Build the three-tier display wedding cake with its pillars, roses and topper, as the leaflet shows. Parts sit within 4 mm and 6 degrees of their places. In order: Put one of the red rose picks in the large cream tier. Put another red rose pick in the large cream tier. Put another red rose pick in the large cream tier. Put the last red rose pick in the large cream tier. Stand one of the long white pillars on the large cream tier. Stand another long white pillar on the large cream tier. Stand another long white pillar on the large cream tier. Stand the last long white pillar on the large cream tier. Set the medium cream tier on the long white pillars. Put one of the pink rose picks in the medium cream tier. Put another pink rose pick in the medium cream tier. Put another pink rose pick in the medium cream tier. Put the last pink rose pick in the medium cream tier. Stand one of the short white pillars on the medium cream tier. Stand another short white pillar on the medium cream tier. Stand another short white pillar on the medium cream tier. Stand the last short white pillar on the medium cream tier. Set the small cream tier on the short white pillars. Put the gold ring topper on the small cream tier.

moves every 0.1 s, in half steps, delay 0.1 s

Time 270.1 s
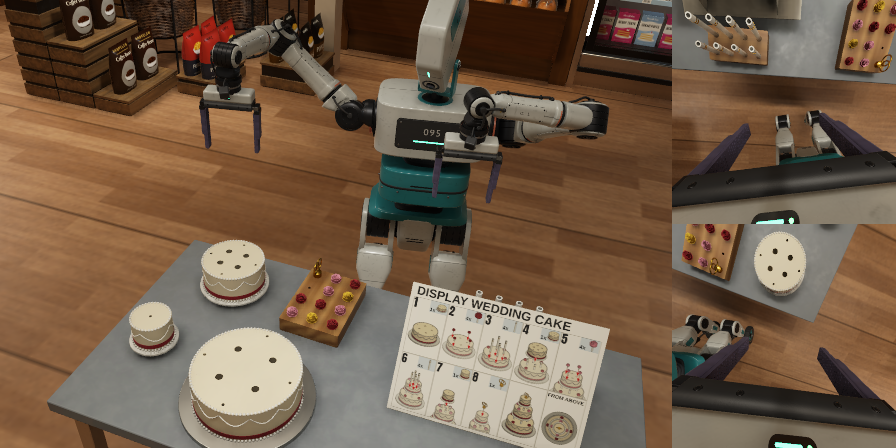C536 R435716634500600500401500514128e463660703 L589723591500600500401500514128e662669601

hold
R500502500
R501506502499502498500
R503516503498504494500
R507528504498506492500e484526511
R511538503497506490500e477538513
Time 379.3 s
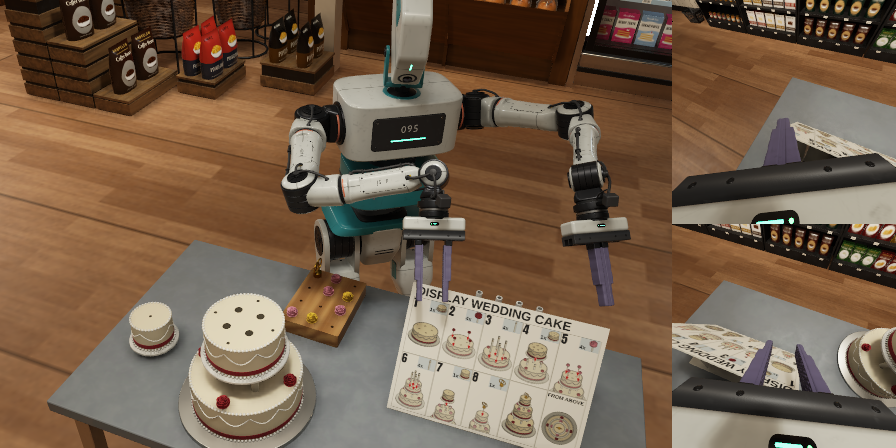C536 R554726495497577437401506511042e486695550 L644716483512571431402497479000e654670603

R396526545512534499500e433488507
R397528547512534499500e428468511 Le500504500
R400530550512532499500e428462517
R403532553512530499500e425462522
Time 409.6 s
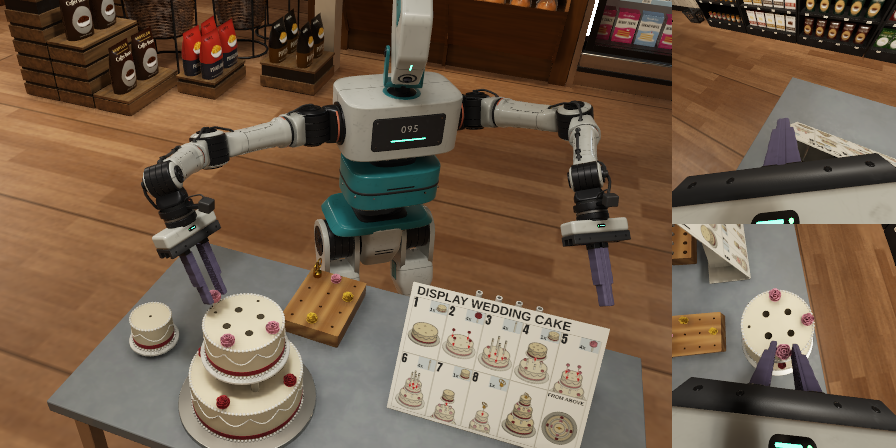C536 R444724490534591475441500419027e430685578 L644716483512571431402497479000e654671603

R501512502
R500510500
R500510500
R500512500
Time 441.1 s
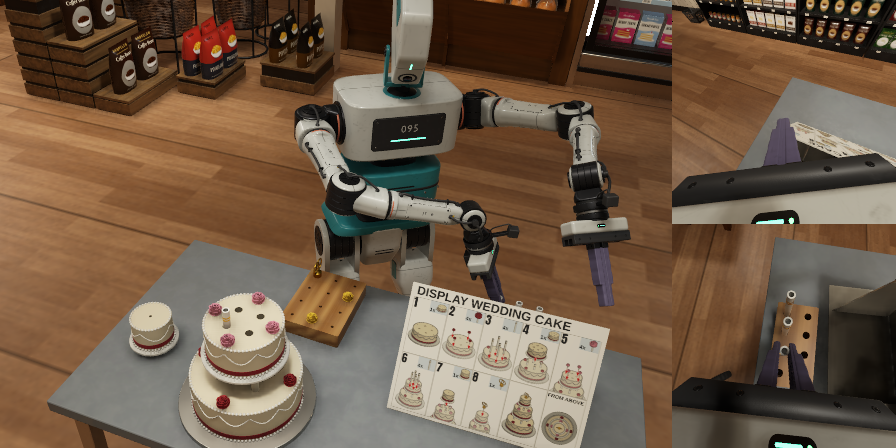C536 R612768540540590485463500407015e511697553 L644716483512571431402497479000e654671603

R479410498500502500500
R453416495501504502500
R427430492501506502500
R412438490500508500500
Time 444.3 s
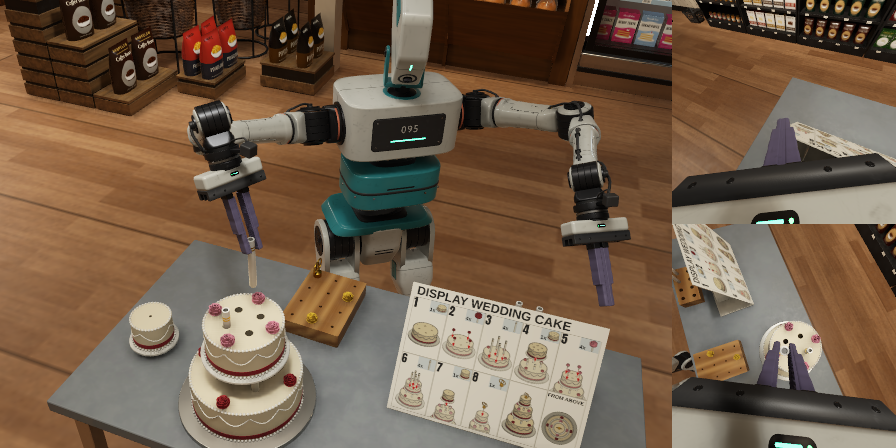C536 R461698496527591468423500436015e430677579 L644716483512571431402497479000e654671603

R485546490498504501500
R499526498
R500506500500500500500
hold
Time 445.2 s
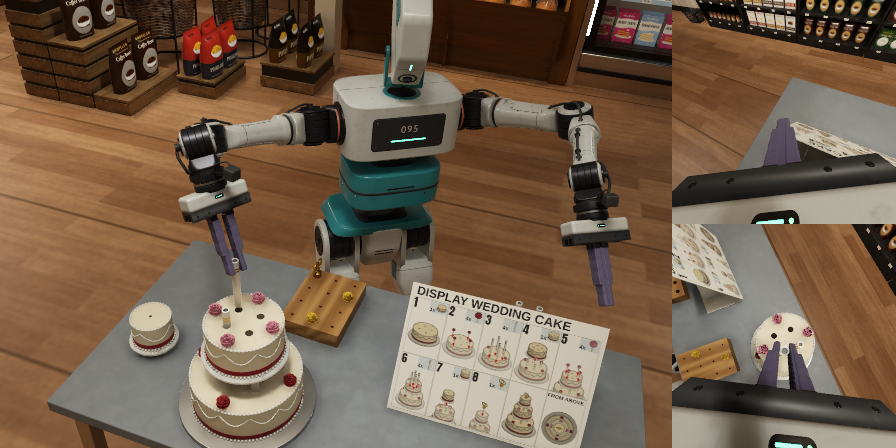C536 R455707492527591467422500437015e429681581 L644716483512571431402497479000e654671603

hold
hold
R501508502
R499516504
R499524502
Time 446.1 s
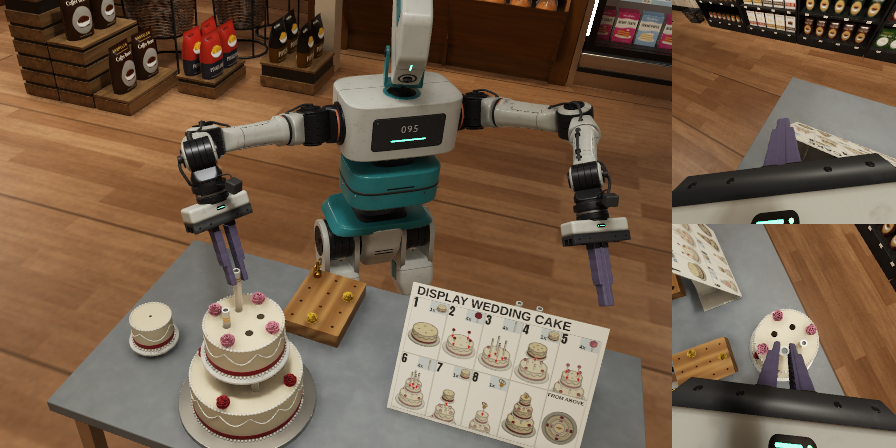C536 R455716493526591467422500437015e426684583 L644716483512571431402497479000e654671603

R500560500
R500544500
R500526500
R500512500
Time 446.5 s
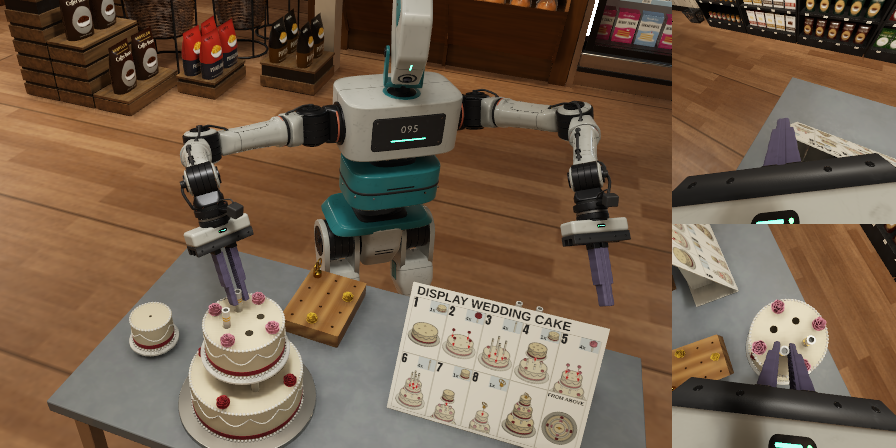C536 R455729493527591467422500437015e424688586 L644716483512571431402497479000e654671603

hold
hold
hold
R500502500500500500515
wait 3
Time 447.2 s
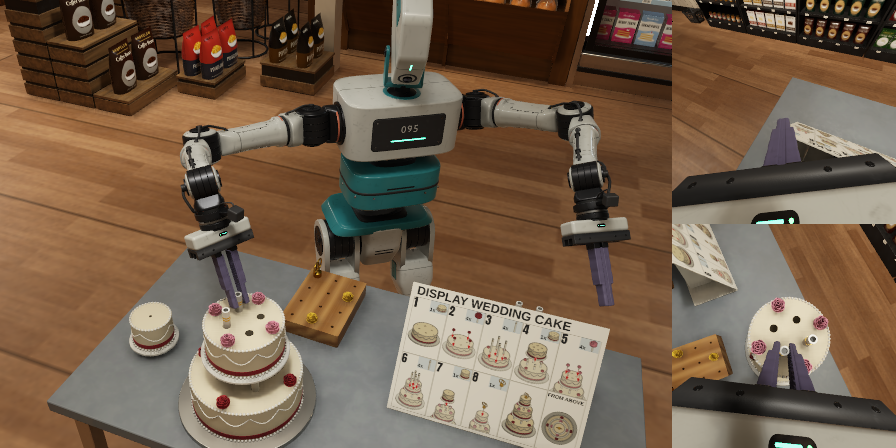C536 R455730493526590467422500437015e424688586 L644716483512571431402497479000e654671603

hold
hold
R500486500
R500464500
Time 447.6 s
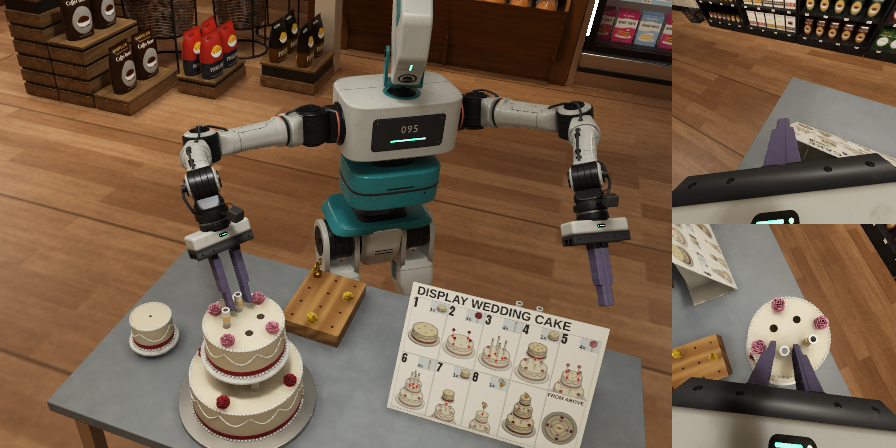C536 R455730493526591467422500437030e424689586 L644716483512571431402497479000e654671603

R502438501e509478489
R507414504
R529412514500498500500
R559430531499494498500
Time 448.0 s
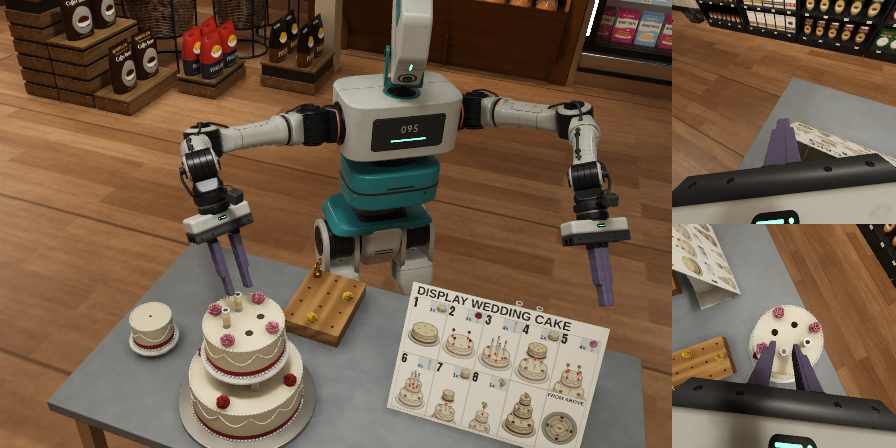C536 R456717493527590467422500437030e425685584 L644716483512571431402497479000e654671603

R581456541499492498500
R593482548499492496500
R598496549499490496500
R598500550499490496500e499498502
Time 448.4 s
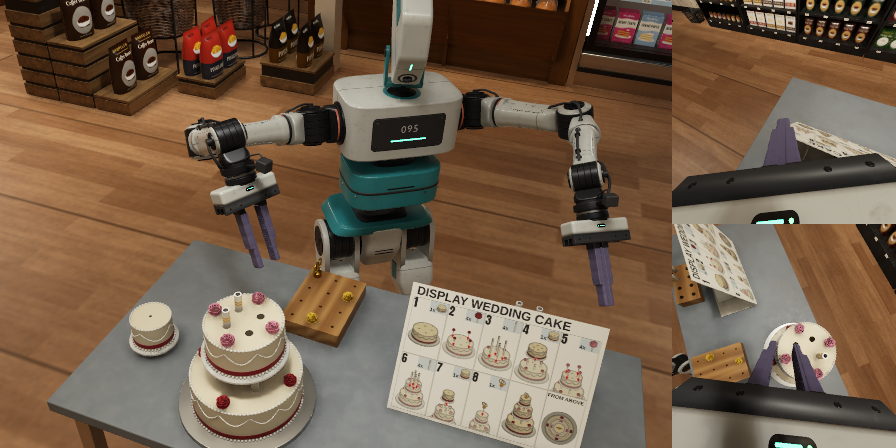C536 R473707501530590467425500434030e426683583 L644716483512571431402497479000e654671603

R600500550498490494500e502492499
R600502550498488494500
R600504550499488496500
R601506547499490496500
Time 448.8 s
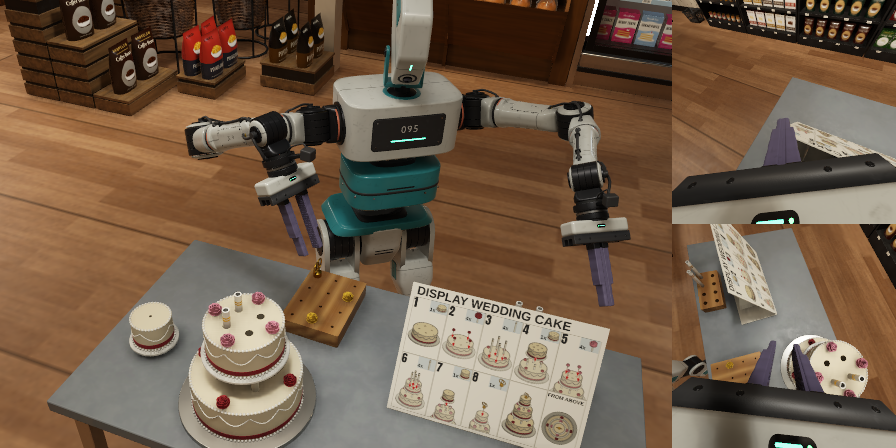C536 R495707511534588468430501428030e427682583 L644716483512571431402497479000e654671603

R602510543498490494500
R602516541498490494500
R601520537499490496500e532488468
R601524533499490496500e539486463
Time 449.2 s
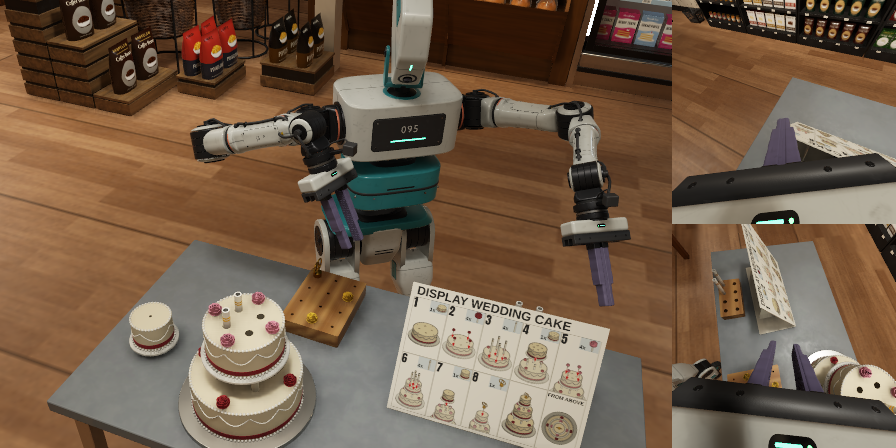C536 R518709521539587469436501423030e432680577 L644716483512571431402497479000e654671602

R603528530498490494500e545490462
R602534528498490494500
R601536525499490496500
R600540523497490497500
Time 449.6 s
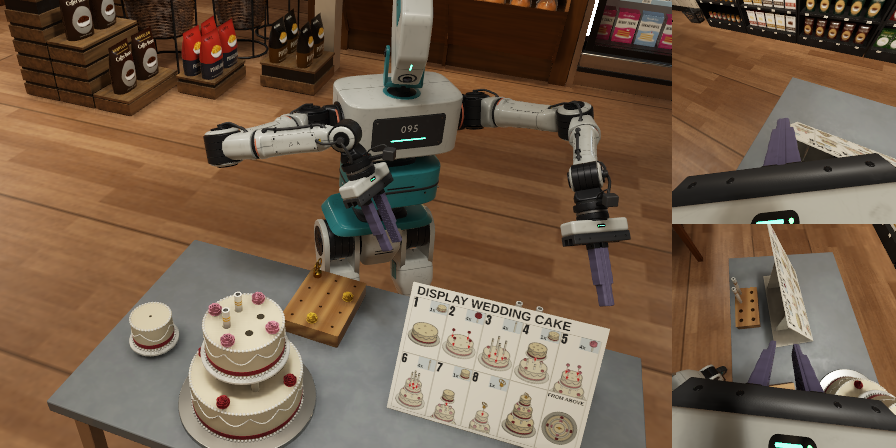C536 R540715527543585471442502419030e442678568 L644716483512571431402497479000e654671602

R599544519496490495500
R596546516498492494500e569504465
R595548512499492496500
R596550509497492497500
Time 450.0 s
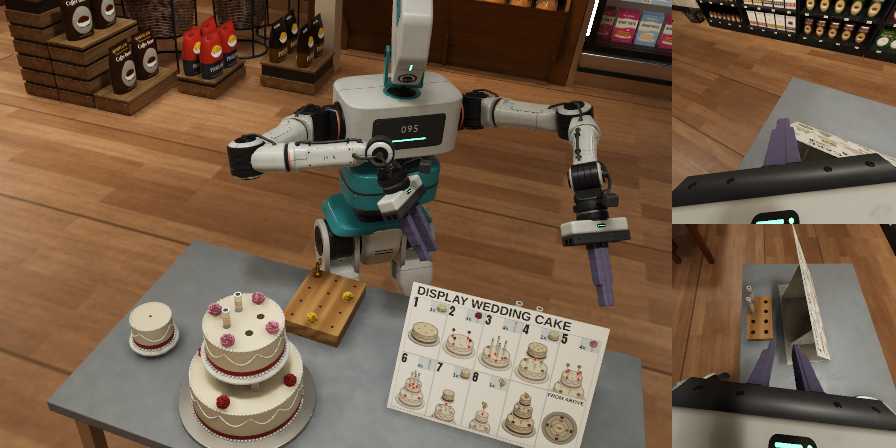C536 R563725531547584473447502415030e457679558 L644716483512571431402497479000e654671602

R594554508497492497500
R593554506496492495500
R593554506496492495500
R593556506497492497500e580526489
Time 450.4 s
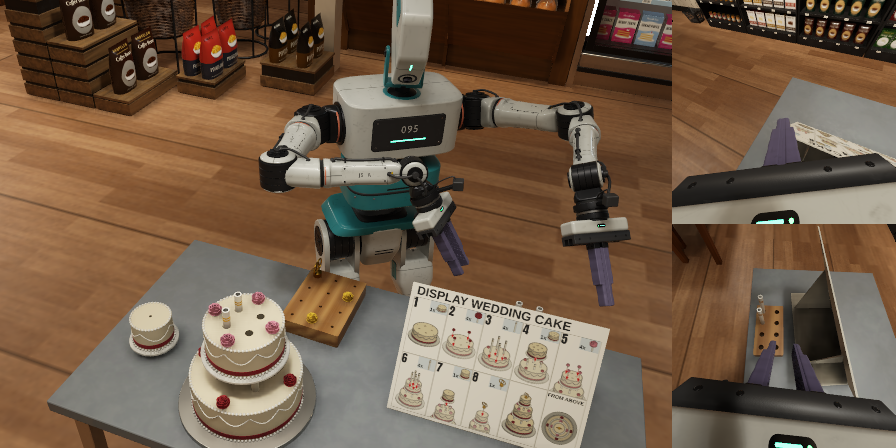C536 R584737533551582474453501412030e475684551 L644716483512571431402497479000e654671602

R593556504497494497500e582526495
R593554504497494497500e584530501
R591554505497492497500e583536505
R591554505496492495500e581540512
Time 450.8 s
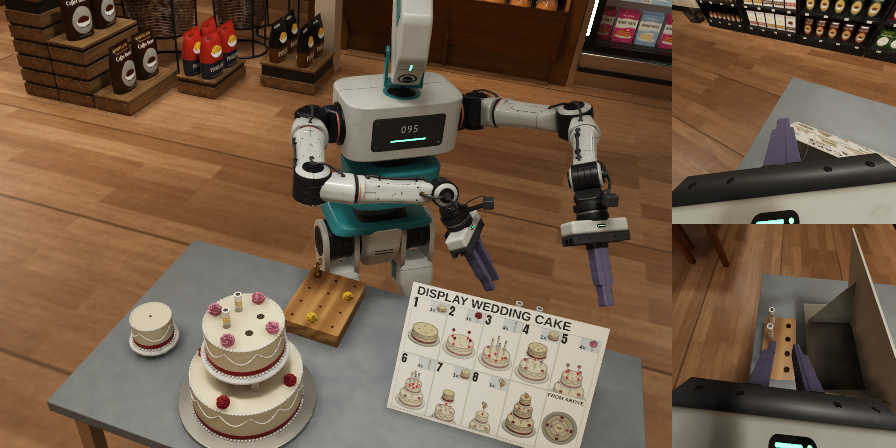C536 R605749534553581476458501409030e494690550 L644716483512571431402497479000e654671603

R580548504496494495500e571532515
R559534502497496497500
R533520499
R512506497
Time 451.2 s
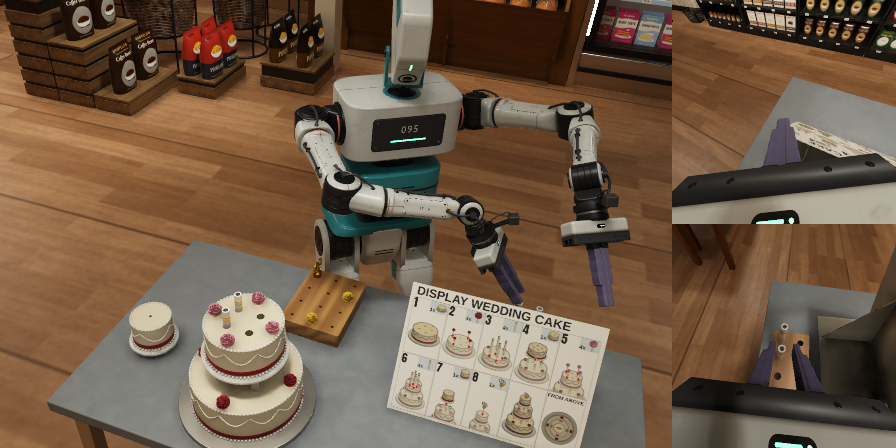C536 R622760536557580478463501407030e510697552 L644716483512571431402497479000e654671603

hold
R499500496
hold
R499504498
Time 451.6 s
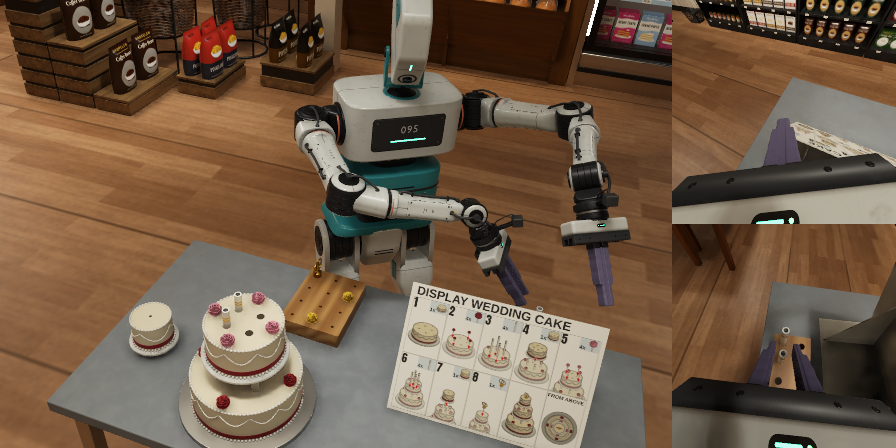C536 R624760535557579478463500407030e511698553 L644716483512571431402497479000e654671603

R501508496499498498500
R501518496
R501530498
R502536499
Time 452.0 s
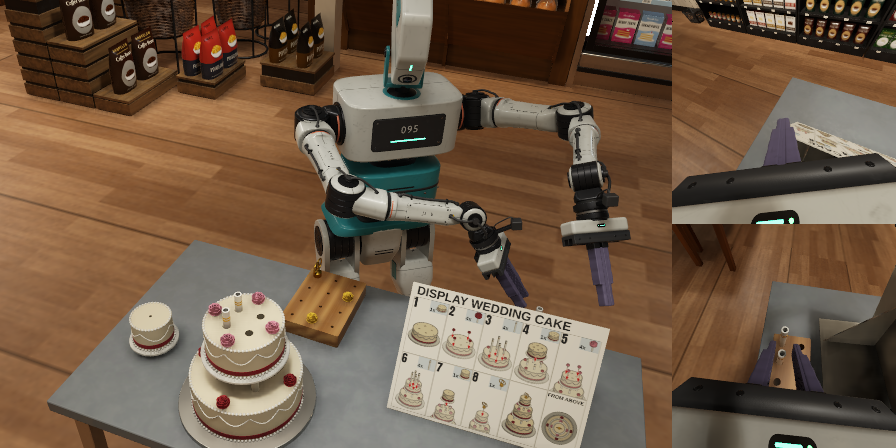C536 R624763535558579478464500407030e511699553 L644716483512571431402497479000e654671603

R500536500
R500526500
hold
R500502500
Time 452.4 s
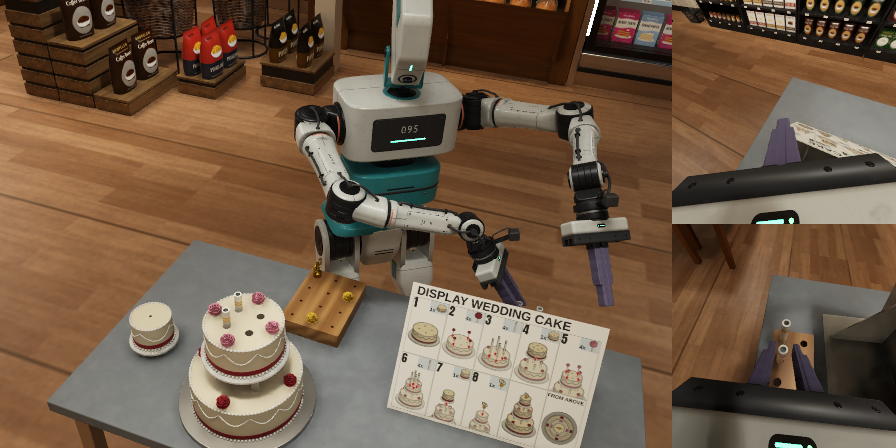C536 R624770535558579478464500407030e511704554 L644716483512571431402497479000e654671603

hold
R500500500500500500478
hold
hold
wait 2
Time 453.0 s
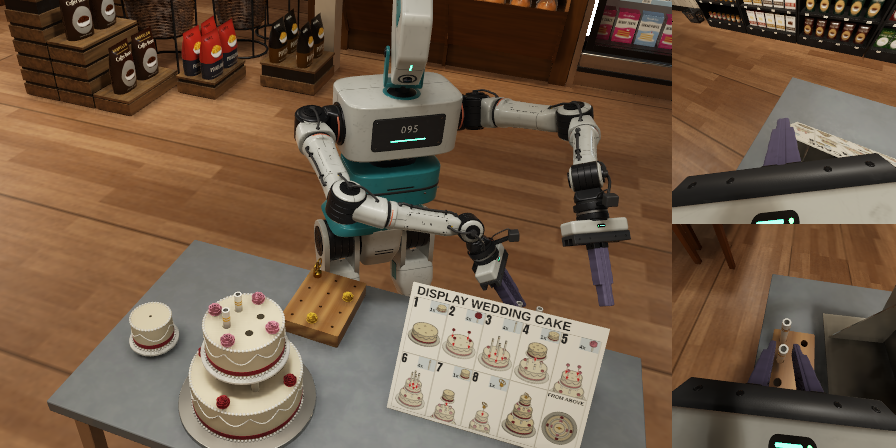C536 R624770535558579478464500407020e512704554 L644716483512571431402497479000e654671603

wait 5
R498500501
hold
hold
hold
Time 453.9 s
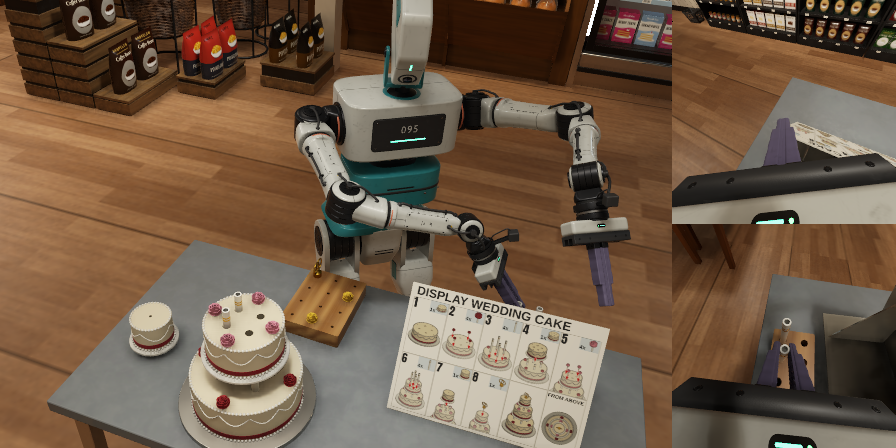C536 R624770535558579478464500407015e511704554 L644716483512571431402497479000e654671603

R500478500
R498452499
R489424499e487454491
R477410500500504500500e474444489
